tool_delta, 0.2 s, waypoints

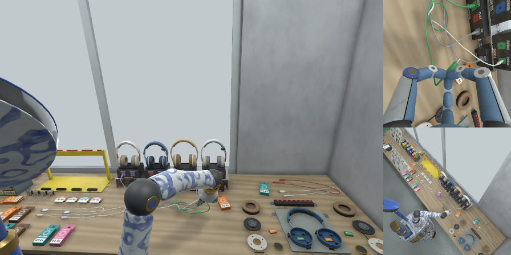R 39 665 812, -11 84 54, 78 -27 57, 2, tips 0 -10 133, 7 4 130, -7 6 134. Base. Camera 784, -1 33 94, 100 4 0

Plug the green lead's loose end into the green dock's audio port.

R528545532487493519498t500504497i497499499m507494494 B500500500
